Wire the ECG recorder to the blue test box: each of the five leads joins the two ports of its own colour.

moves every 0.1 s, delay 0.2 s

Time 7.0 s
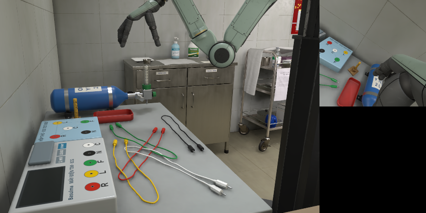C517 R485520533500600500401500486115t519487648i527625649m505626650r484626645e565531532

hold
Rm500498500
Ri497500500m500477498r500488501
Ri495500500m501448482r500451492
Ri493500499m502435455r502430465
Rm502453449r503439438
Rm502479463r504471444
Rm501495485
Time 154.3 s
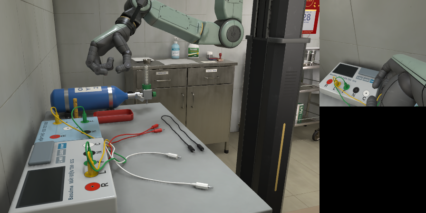C517 R470537446523583449404509472009t522536628i523576631m507552590r486548579e565511515

B463500500
B455500500
B449500500
B446500500
B444500501
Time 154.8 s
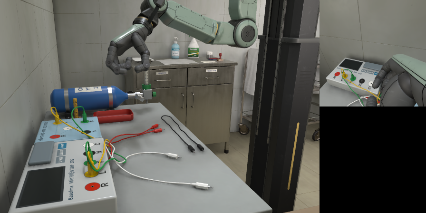C517 R489537449523583449404509472009t522536628i523576631m507552590r486548579e586511518

B445500501
B448500500
B453500500
B460500500
B470500500
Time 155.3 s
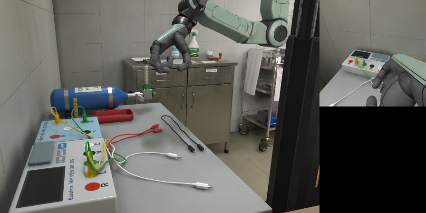C517 R519536453522583449404508472009t522536628i523576631m507552590r486548579e615511523

B480500500
B491500500
hold
hold
R499501500 B500500500
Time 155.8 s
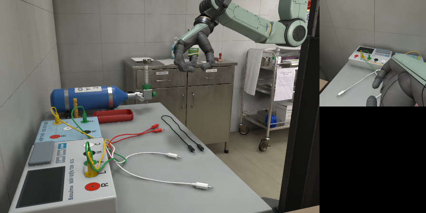C517 R531536455522583449404508472009t522536628i523576631m507552590r486548579e624511524

R501503500e500504500
R502508500e500509500
R501514500e500515500
R499519500e500519500
R498523500e501521500
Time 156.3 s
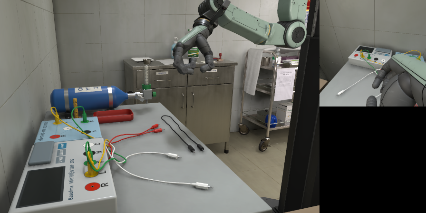C517 R531539455523583449404509472009t522536628i523576631m507552590r486548579e624515524

R499525500e501521500
R501524500e501520501
R501521500e501520500
R500520500e501520500
R500520500e501520500
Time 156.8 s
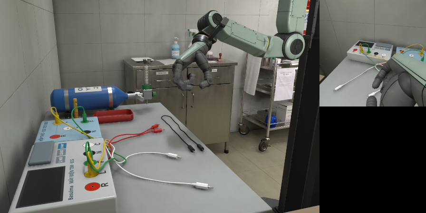C517 R531552455523583449404509472009t522536628i523576631m507552590r486548579e625526524

R500519500e500520500
R500519500e500520500
R500519500e500520500
R500520500e500520500
R500520500e501520500
